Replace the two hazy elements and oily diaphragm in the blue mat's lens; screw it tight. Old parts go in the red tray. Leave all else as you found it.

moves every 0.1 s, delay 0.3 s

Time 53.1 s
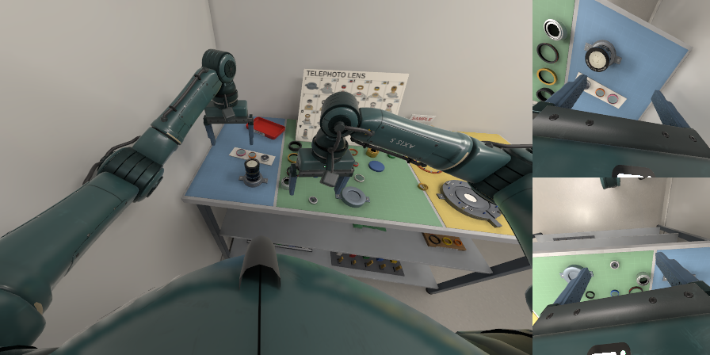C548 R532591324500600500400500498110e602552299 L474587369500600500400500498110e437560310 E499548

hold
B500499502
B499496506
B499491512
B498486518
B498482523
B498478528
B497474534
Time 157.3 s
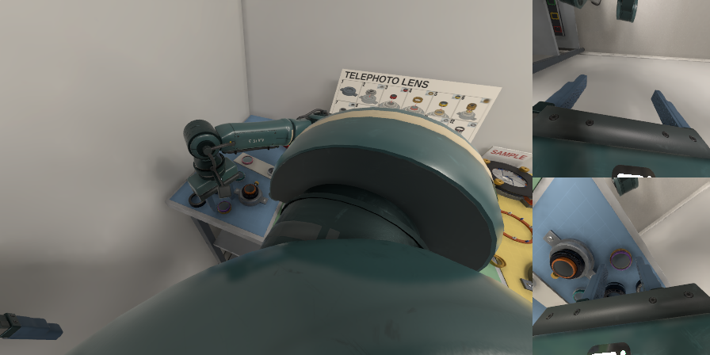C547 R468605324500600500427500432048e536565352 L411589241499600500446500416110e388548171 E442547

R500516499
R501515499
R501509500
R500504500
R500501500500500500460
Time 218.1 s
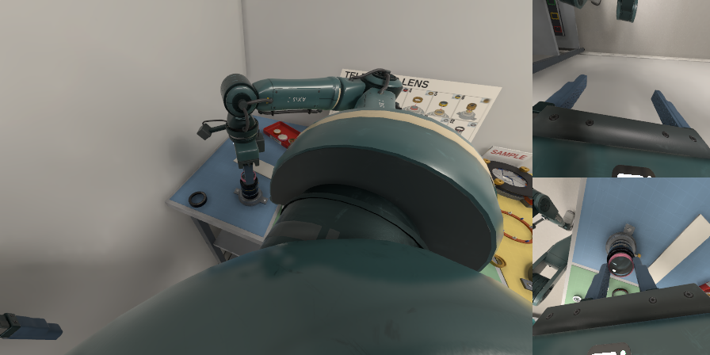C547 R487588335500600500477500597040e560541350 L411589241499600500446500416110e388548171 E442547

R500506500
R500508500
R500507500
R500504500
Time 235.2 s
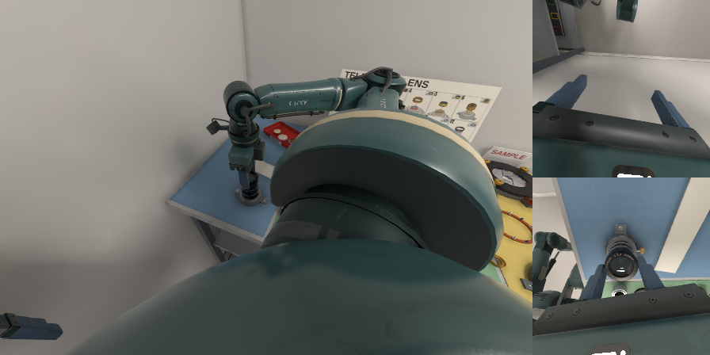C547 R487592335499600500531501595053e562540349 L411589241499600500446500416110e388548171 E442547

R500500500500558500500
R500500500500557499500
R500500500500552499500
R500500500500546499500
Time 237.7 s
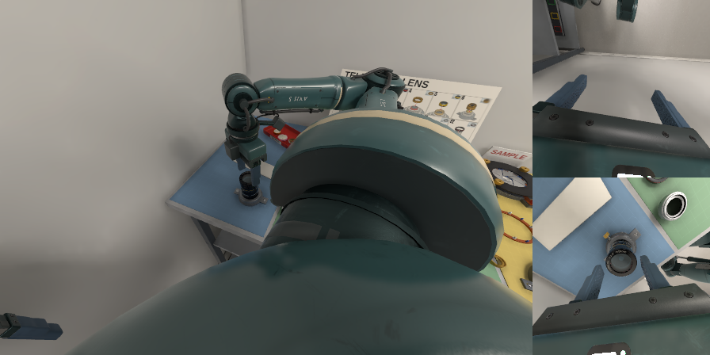C547 R487586335499600500558500418067e561541350 L411589241499600500446500416110e388548171 E442547

R500480500e489500504
hold
hold
hold
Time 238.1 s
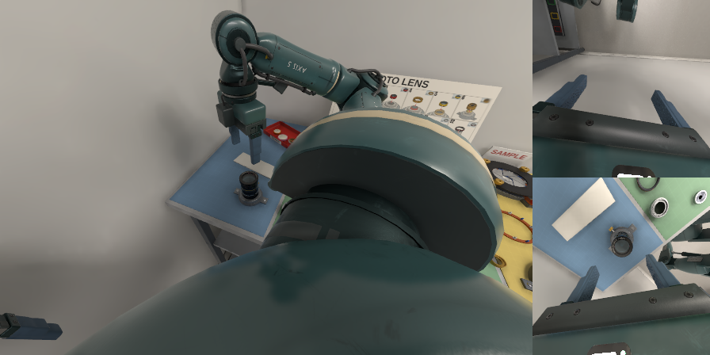C547 R487566335499600500558501419080e554542353 L411589241499600500446500416110e388548171 E442547

hold
hold
hold
hold
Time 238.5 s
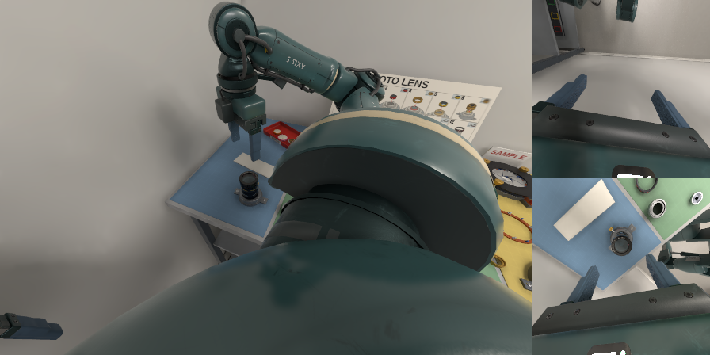C547 R487565335500600500558500419080e553542353 L411589241499600500446500416110e388548171 E442547

hold
hold
hold
hold
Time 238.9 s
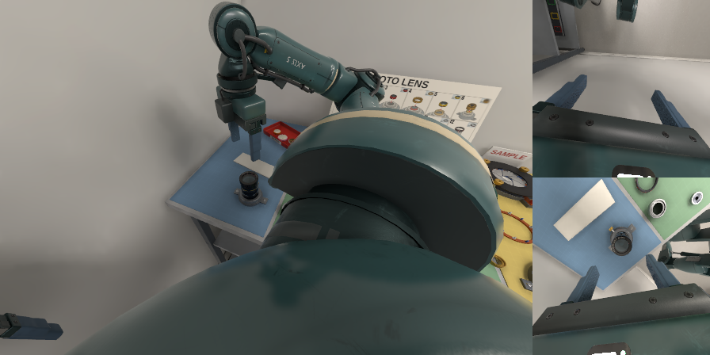C547 R487565335499600500558500419080e553542353 L411589241499600500446500416110e388548171 E442547

hold
hold
hold
hold
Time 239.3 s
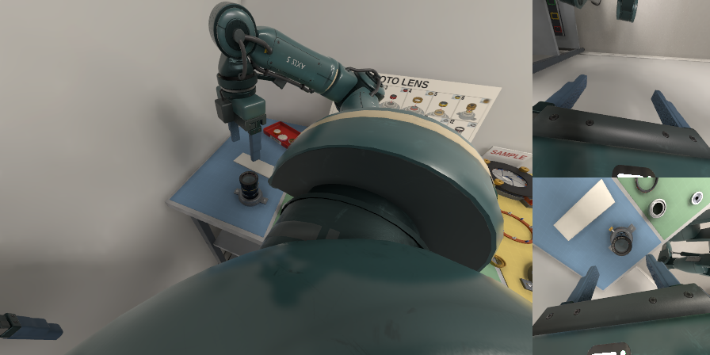C547 R487565335499600500558500419080e553542353 L411589241499600500446500416110e388548171 E442547

done
